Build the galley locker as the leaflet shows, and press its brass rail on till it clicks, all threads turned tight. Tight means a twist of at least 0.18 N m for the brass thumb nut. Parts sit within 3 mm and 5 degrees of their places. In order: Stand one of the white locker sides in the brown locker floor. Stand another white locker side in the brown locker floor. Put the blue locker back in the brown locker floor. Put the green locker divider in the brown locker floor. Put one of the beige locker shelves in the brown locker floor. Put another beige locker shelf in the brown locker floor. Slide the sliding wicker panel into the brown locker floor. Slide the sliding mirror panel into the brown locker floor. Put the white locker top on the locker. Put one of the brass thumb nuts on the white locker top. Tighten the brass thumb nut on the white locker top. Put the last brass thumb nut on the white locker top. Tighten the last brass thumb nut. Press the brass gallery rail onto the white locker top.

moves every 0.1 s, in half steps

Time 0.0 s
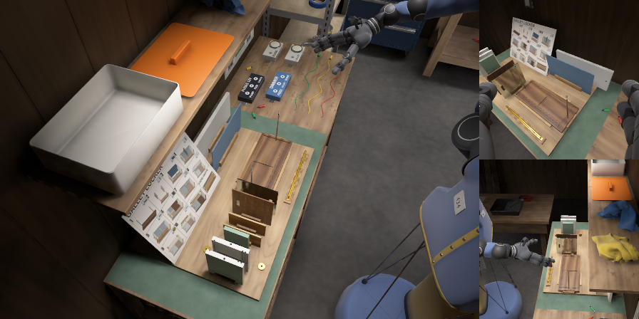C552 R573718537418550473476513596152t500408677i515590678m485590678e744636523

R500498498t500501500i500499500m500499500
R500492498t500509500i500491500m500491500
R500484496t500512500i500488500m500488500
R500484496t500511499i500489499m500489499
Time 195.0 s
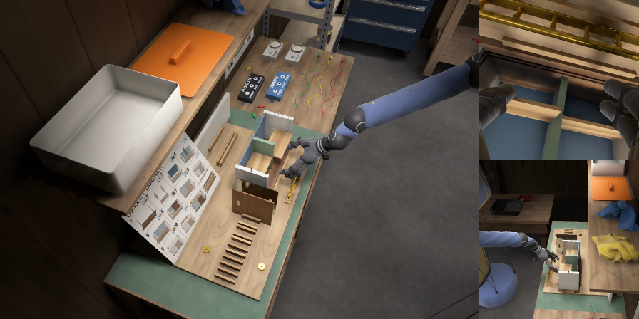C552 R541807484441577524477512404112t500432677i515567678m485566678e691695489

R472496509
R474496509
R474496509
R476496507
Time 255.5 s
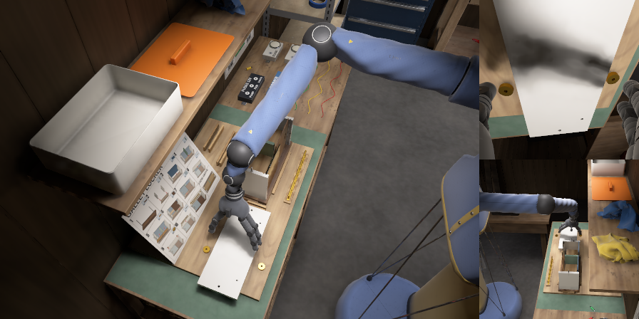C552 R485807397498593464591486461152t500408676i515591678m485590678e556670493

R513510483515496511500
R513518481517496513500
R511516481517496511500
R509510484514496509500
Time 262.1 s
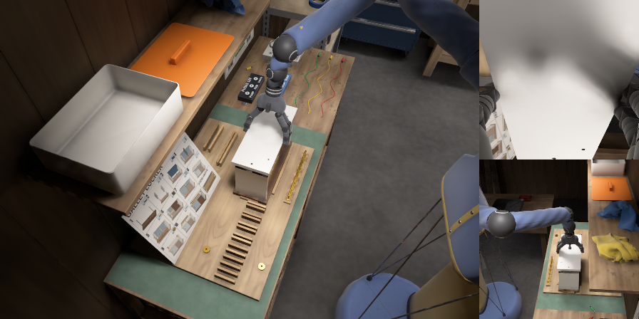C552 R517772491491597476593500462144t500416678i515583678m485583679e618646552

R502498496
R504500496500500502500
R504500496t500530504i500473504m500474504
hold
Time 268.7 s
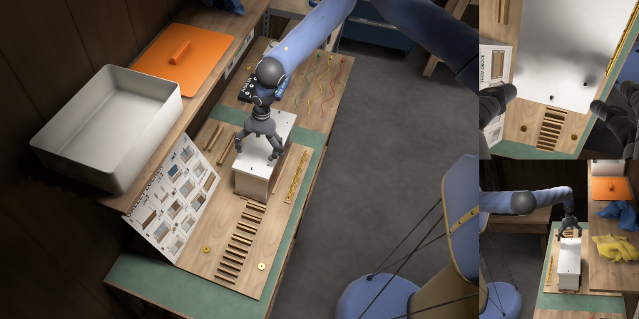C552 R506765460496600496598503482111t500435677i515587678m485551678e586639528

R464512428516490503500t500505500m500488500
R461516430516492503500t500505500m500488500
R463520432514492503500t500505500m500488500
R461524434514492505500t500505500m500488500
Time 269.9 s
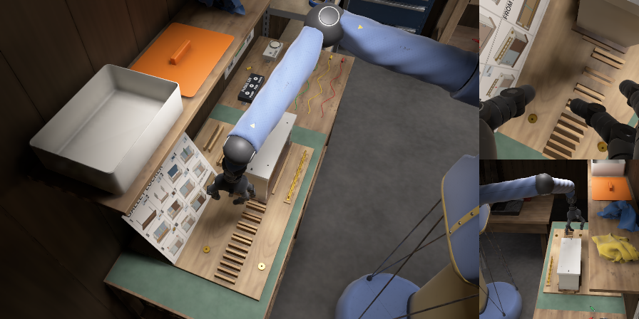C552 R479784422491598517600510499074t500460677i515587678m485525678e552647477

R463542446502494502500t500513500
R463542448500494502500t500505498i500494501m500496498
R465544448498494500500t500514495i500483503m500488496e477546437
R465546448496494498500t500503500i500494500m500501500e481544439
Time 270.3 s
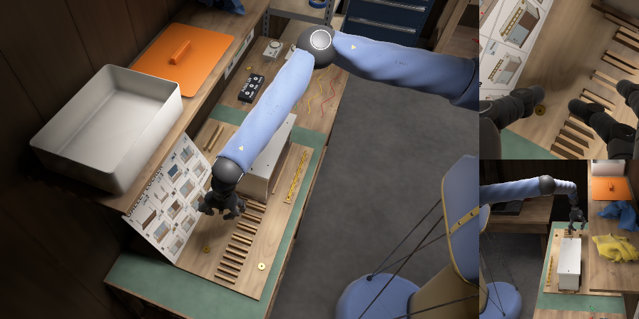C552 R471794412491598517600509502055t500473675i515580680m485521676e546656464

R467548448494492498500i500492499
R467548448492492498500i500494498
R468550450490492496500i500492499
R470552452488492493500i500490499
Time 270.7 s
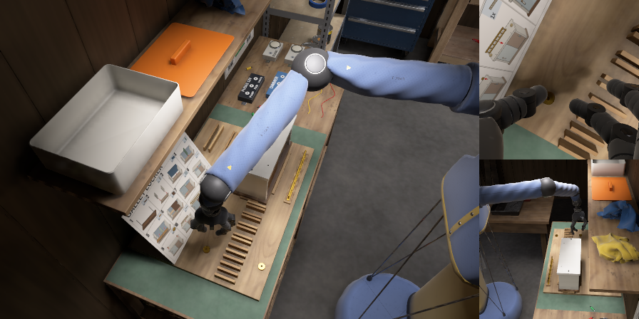C552 R463805401494599511600506508051t500473677i515569678m485525678e543666452

R474552457486492491500i500489499
R480550461486492491500i500488500
R486540469488494493500i500487500
R493530482492496498500i500487500
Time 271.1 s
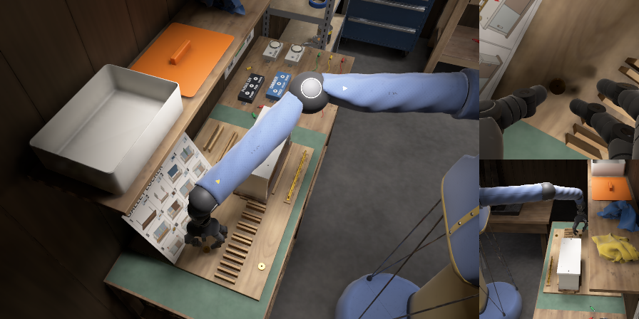C552 R458815394500600502599499512044t500473677i515555678m485525678e542678443

R499516490494496500500i500488500
Ri500488500
R502496498500500500500i500488500
Ri500488500
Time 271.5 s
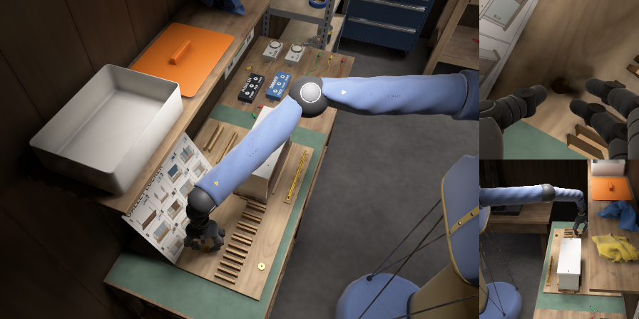C552 R458818393501600500599499514037t500473677i515540678m485525678e542680443

Ri500488500
Rt500501500i500492500
Rt500511497i500495499m500492498
R500502500t500501500i500495500m500500501
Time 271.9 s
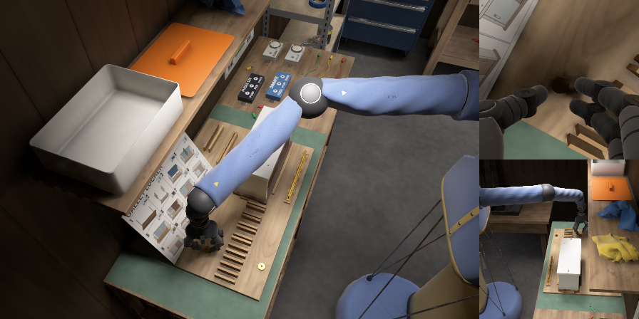C552 R458818392501600500599499514027t500476676i515529678m485524677e542680442

R500506502500500502500t500497501m500501501
R500508500
R502508500m500502500
R502510498
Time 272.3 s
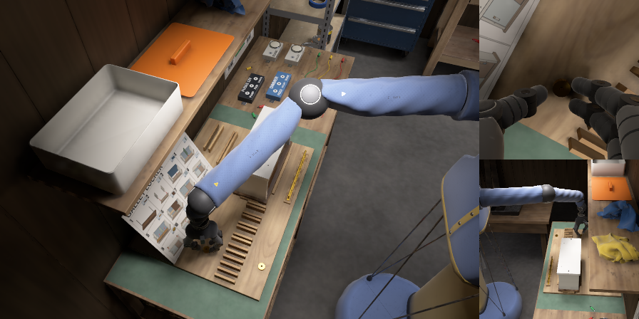C552 R457820393500600500599500514028t500474677i515525678m485524678e542681442

R502510498
R502508496
R502508498
R502508500
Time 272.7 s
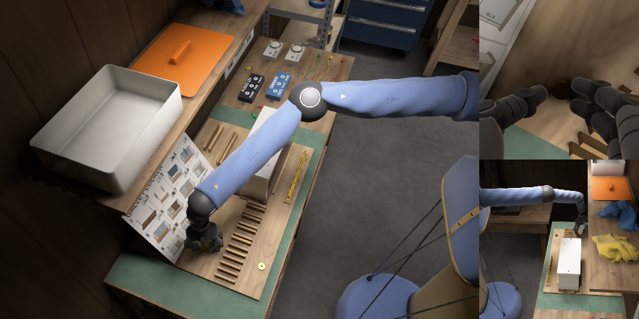C552 R457822393500600500599500514029t500474677i515525678m485525678e542683442

R502506500
R502504498
R504502498
R504502498
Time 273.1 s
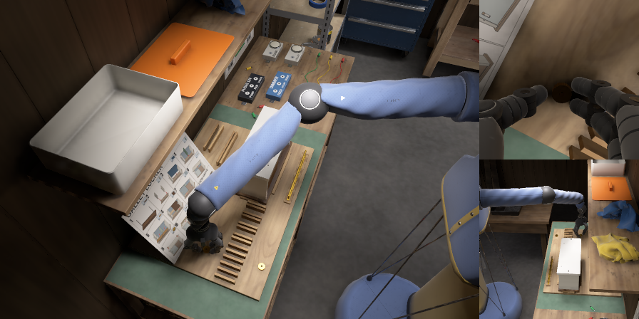C552 R457824393500600500599500514029t500474677i515525678m485525678e542684441

R502502498
hold
R502500498
R502502498
hold
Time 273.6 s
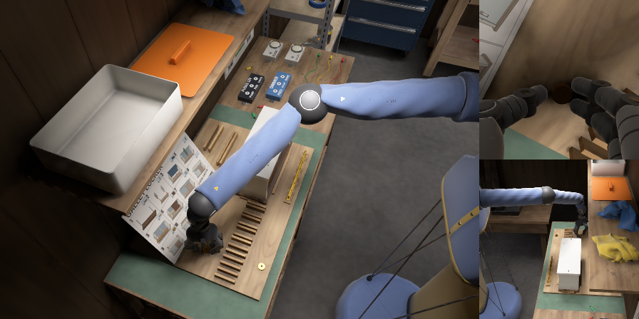C552 R457824393500600500599500514029t500474677i515525678m485525678e542685441

R502496498
hold
hold
R504498498
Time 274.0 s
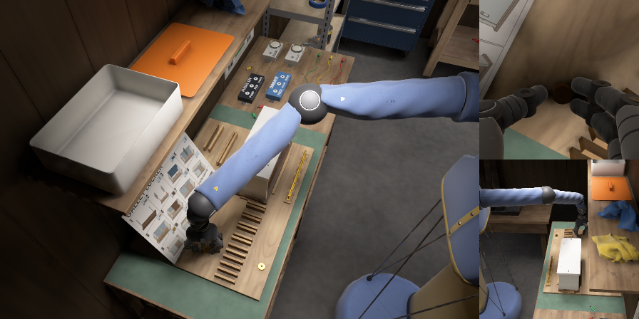C552 R457824393500600500599500514029t500474677i515525678m485525678e542685441

hold
hold
Rt500505500i500496500m500496500
Rt500506500m500495500
Rt500506500i500495500m500495500
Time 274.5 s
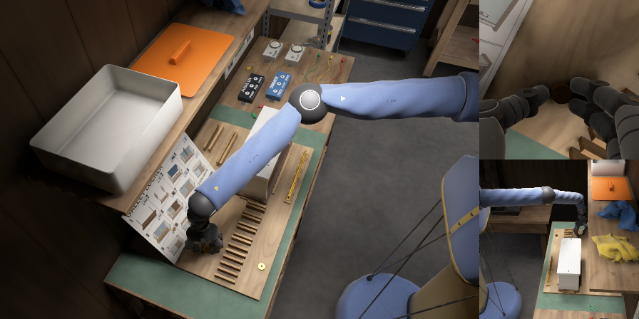C552 R457824393500600500599500514023t500477677i515522678m485523678e542685441

Rt500506500i500495500m500495500
Rt500501500i500495500m500495500
Rt500503499i500499500m500498500
R502500498t500507497i500497498m500496498
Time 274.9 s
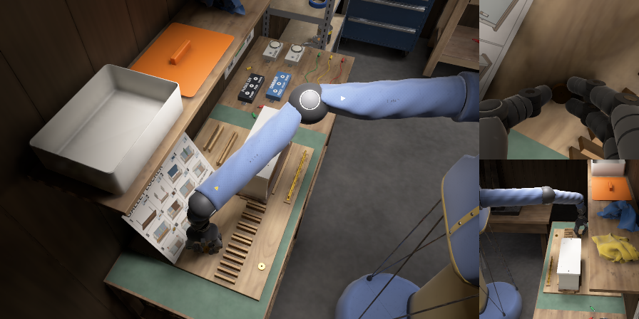C552 R457824393500600500599500514018t500479677i515519679m485520679e542685441

Rt500511496i500495497m500494497
Rt500511496i500493497m500493497
R504500498m500492497
R504500498
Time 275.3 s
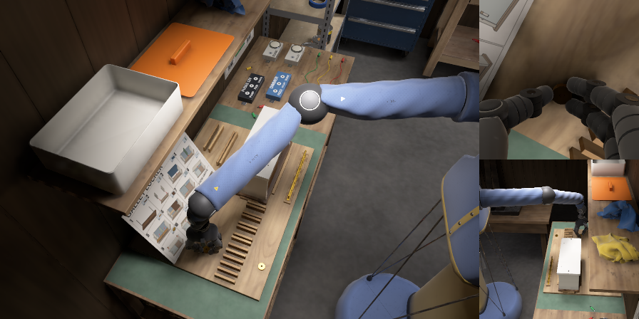C552 R457824393500600500599500514016t500481677i515519677m485519678e542685441

hold
hold
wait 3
R504492498
R504484498
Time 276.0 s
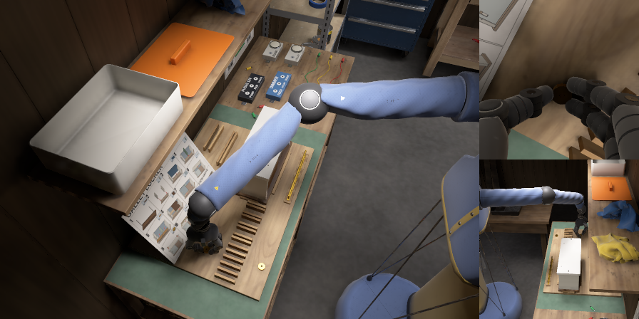C552 R458824393500600500599500514015t500481677i515519677m485519678e542685441

R502476498
R502474498
R500476498
R502480498
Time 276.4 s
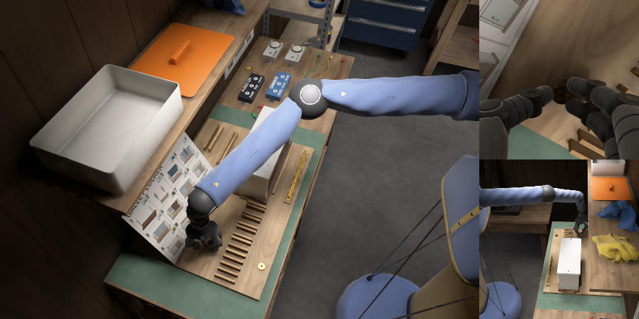C552 R457819393500600500599500514015t500481677i515519677m485519678e542682443

R502488496
R502494498
hold
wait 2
R510482504500494500500
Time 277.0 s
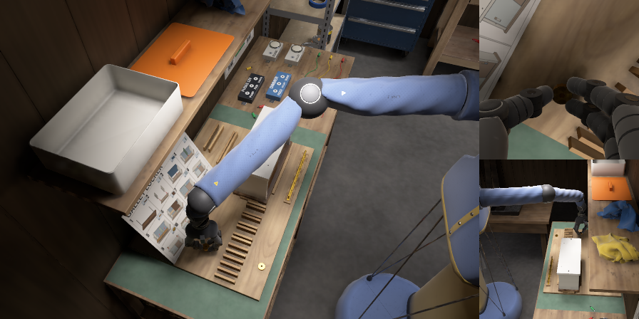C552 R457819393500600500599500514015t500481677i515519677m485519678e542681443

R517466515498486498500
R523456527496478498500
R528456537496472498500
R536454544496466498500
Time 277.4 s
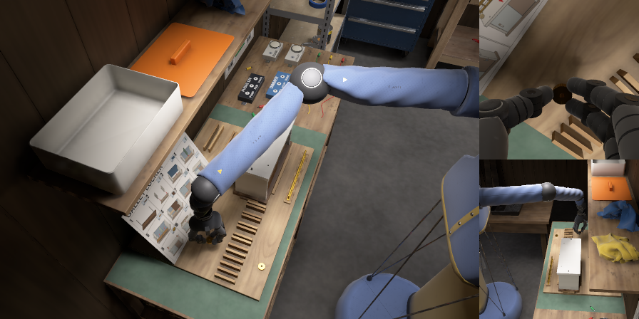C552 R462811398501600498596500528015t500481677i515519677m485519678e543672453

R538450548496462496500
R538448550498460498500
R539444552500460498500
R541442554500462498500e519452557
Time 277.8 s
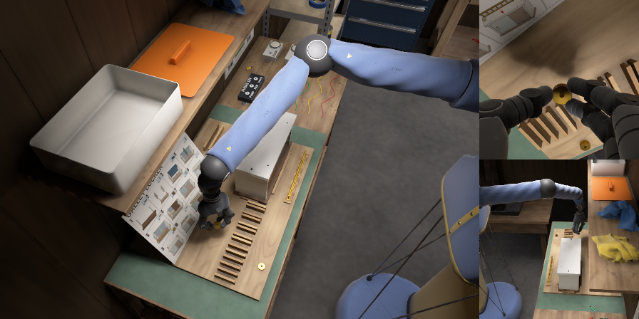C552 R469801409503600497584500554015t500481677i515519677m485519678e546659466

R541440556500462498500e523460563
R543438558502462500500e525454559
R545438560504462500500
R547438562504462500500e531452558
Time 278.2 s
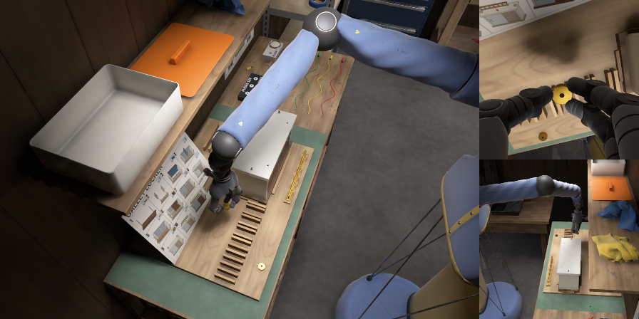C552 R478789421502600499566499575015t500481677i515519677m485519678e553647480

R549438565504460500500e537466570
R551440567502460500500
R551442567502462500500
R553446567502462498500
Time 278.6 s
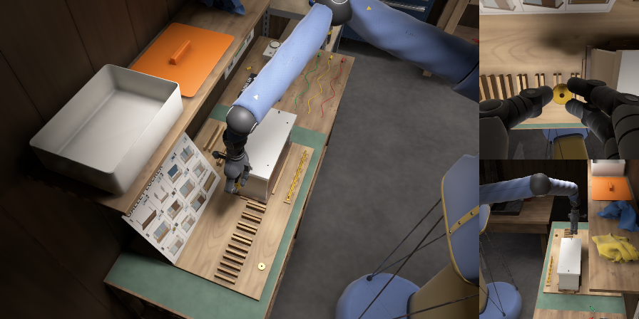C552 R489777435501600501543499590015t500481677i515519677m485519678e562637495

R553450565502462498500e549478571
R547460558500468500500e546496572
R541474552500474500500
R532488538500478498500
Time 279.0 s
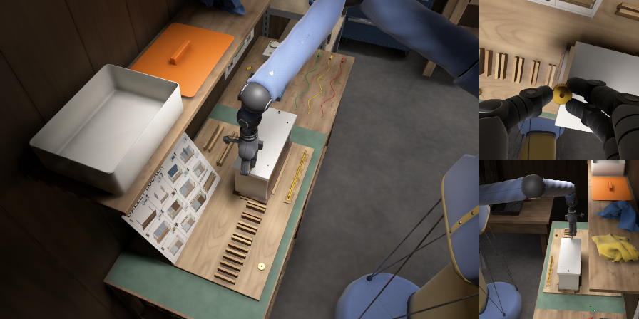C552 R498769448500600501520499598015t500481677i515519677m485519678e573632510

R523498523500484498500
R511500511
hold
hold
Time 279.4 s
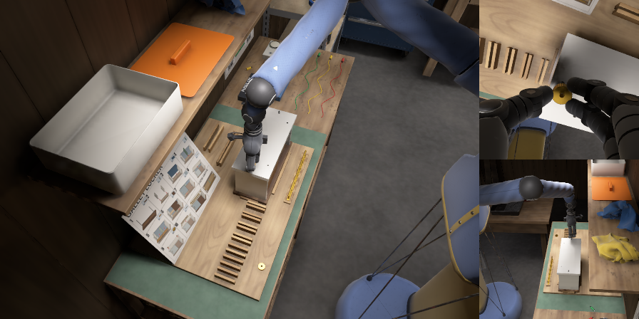C552 R501769452501600501513499599015t500481677i515519677m485519678e575631513

hold
R502498498500500500500
R500502500
R500506500
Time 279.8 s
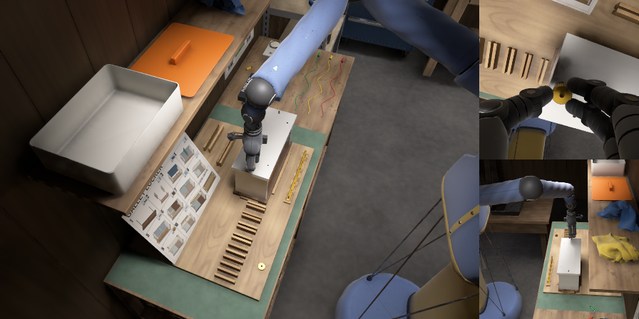C552 R501770452501600501513499599015t500481677i515519677m485519678e575632513

R500508498
R502508498
R502506498
R502504496
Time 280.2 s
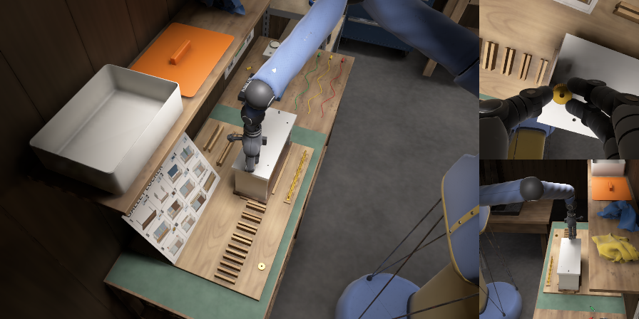C552 R501772453501600501513499599015t500481677i515519677m485519678e575633513

R502502496
hold
R502500498
R502502498
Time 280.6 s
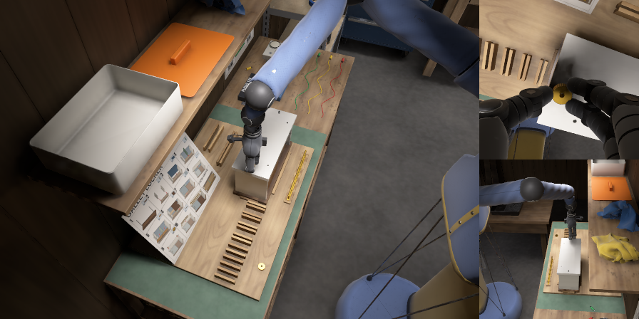C552 R501773452501600501513499599015t500481677i515519677m485519678e575634513

R502502498
R502502496
R502502496
R502504496
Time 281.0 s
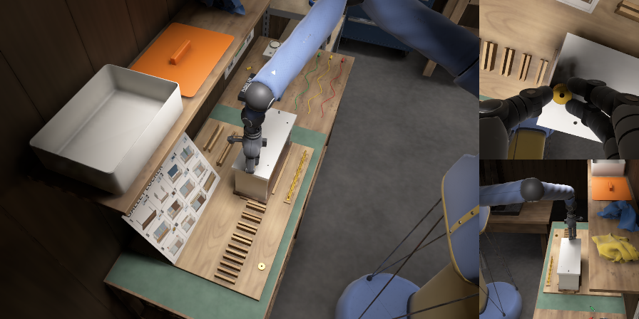C552 R501774452501600501513499599015t500481677i515519677m485519678e574634513

R502502498
R502502498
hold
R502500496
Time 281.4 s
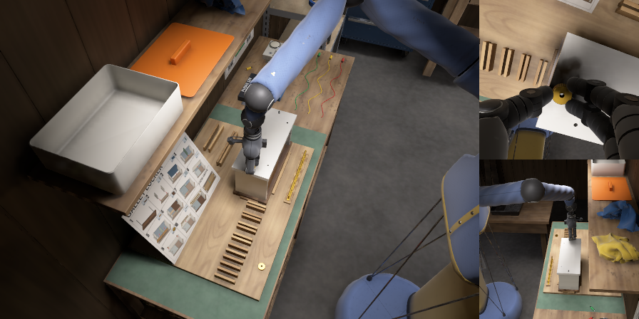C552 R501775452501600501513499599015t500481677i515519677m485519678e574635513

R502500498
R502500498
hold
hold
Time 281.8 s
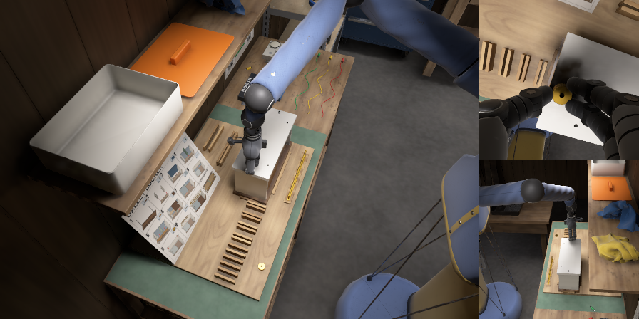C552 R501775452501600501513499599015t500481677i515519677m485519678e574635513

R500498498500540502500i500495499
R498498500498578502500
R498498502498596500500e503536518
R500498502500598500500
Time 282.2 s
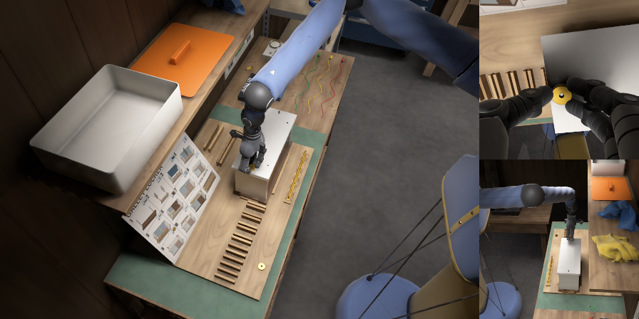C552 R501775453500600499562500579015t500481677i515518678m485519678e575640516

R498498500502600500500
R500498500500600500500e499532510
R500498502500598500500
R502498502500598500500
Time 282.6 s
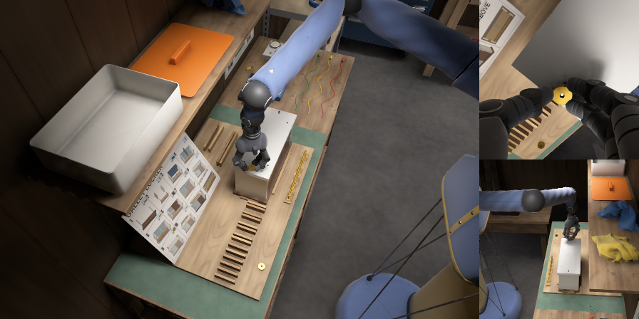C552 R500775453500600500598500519015t500481676i515519678m485520678e576646518

R502498502500598500500
R502498502500598500500e501532510
R504498502500598500500
R504498502500598500500
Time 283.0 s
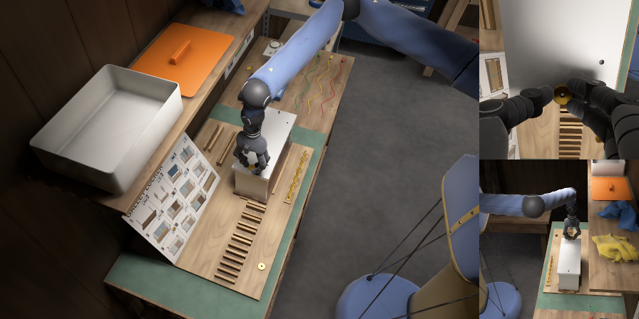C552 R501775454500600499587500450015t500482676i515519678m485520678e577652521

R506500502500598500500e502526506
R506498500500598500500
R506498500500598498500
R506498498500600498500
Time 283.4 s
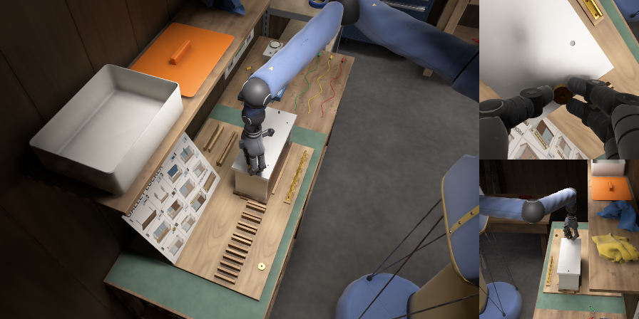C552 R501776454500600499533499406015t500482676i515519678m485520678e578657524

R506498498502598500500e500526504
R506498498502598500500
R506498496500598500500t500508497i500493498m500490497e500522502
R506498496500600500500
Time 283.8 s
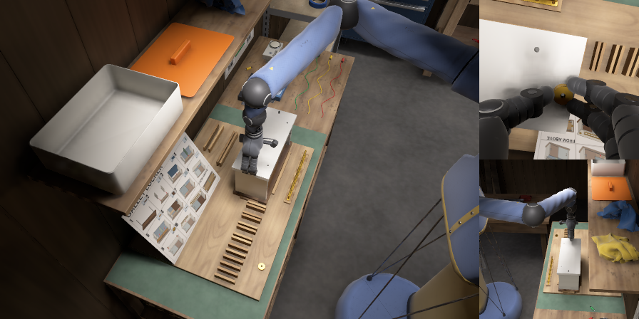C552 R502775454500600500463500407015t500482676i515519678m485520678e578662525

R506498496500598500500
R504500494500598500500e498526500
R504498494500594500500
R502498494500592500500e496498496
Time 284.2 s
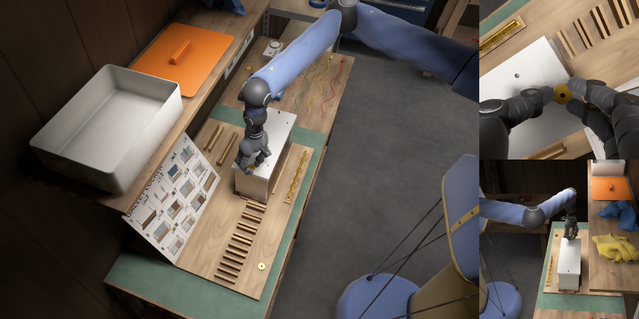C552 R503776454500600500412500453015t500482676i515519678m485520678e579666525

R502498494500592500500e494488492
R502498494500594500500
R502498496500566500500e498510498
R502498498500528500500
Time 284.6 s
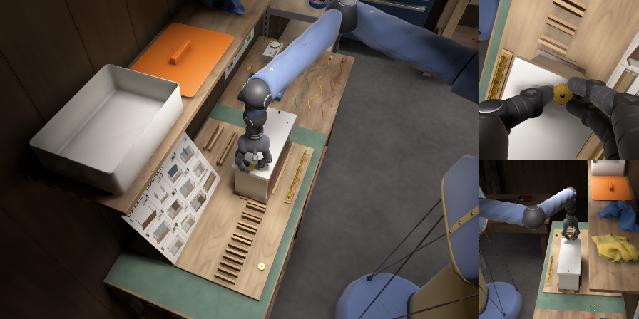C552 R503775453500600500400500505015t500482676i515519678m485520678e578665525

hold
hold
R500498498500496500500t500507497i500494498m500492497e498494498
R500498498500492500500t500503499i500498499m500497499e494484492
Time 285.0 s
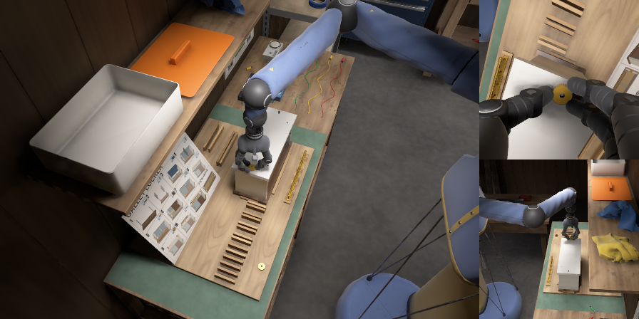C552 R502776453500600500400500505015t500481676i515519678m485519678e578665525

R498498500500488500500t500499500i500501500m500501500e496478494
R498498500500478500500t500499500i500502500m500502500e496480494
R500498500500446500500t500498500i500504500m500504500e498478496
R500498500500416500500t500497499i500505500m500505500
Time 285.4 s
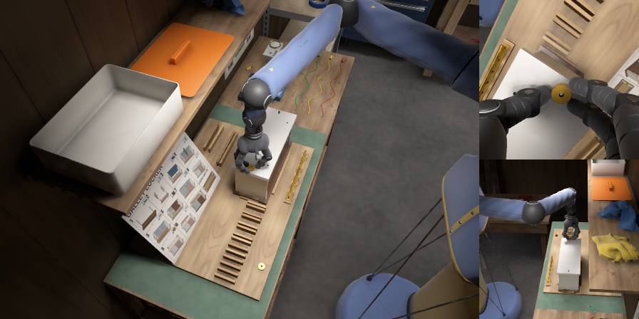C552 R502776454501600500403500478021t500478677i515522678m485522678e578660524

R500498498500400500500t500495499i500505500e495478490
R502498498500400500500t500496500i500502500
R500494496500400502500
R502496498500398502500e496478492
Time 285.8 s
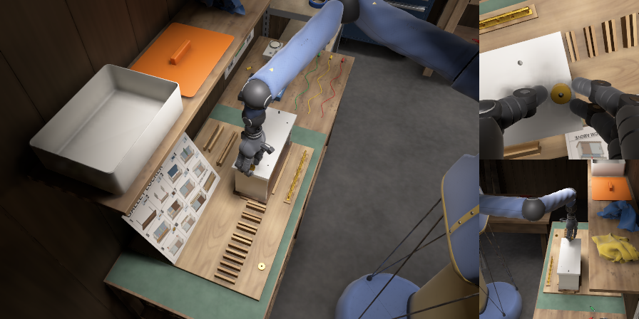C552 R502776454500600500442500419029t500474677i515525678m485525678e577655523

R502496498502398500500
R500496498502398500500e495472488
R500498496500400500500
R498496496500400500500e497478490
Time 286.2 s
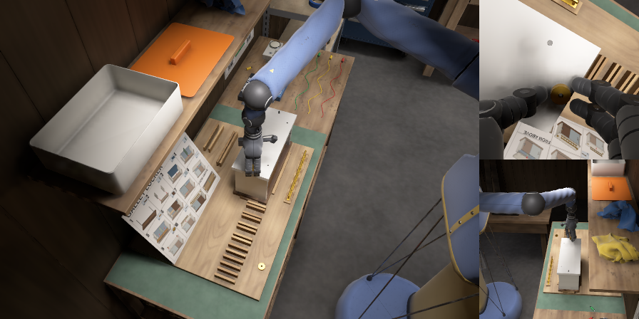C552 R501776454501600500512500401029t500474677i515525678m485525678e576649520

R500496498500402500500
R502498498500406500500e498494496
R502496496500410502500
R502498496500408502500
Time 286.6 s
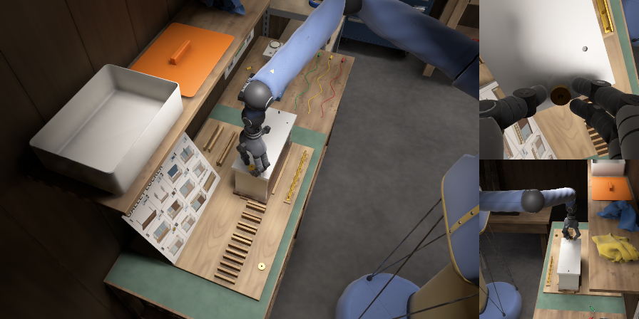C552 R501776454500600500572500430029t500474677i515525678m485525678e576645519

R500496496500402500500e493476484
R500496496502400500500
R500496494502400502500e493468480
R502498496500398500500
